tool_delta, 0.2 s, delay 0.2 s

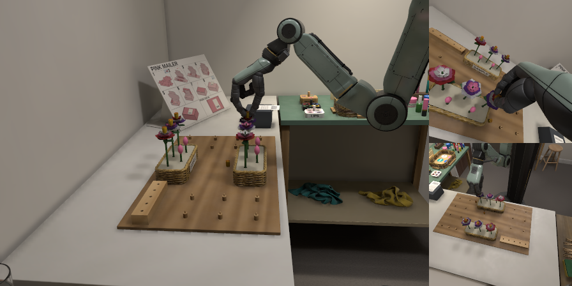R 91 301 1126, 0 100 0, -97 0 25, 5, tips 20 44 148, 30 69 149, 8 68 149, -13 50 69. Base. Camera 1261, -1 34 94, 100 4 0

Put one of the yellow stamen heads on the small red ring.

R500500500500500500502t499499500i500501500m500501500r500500501 B500500500
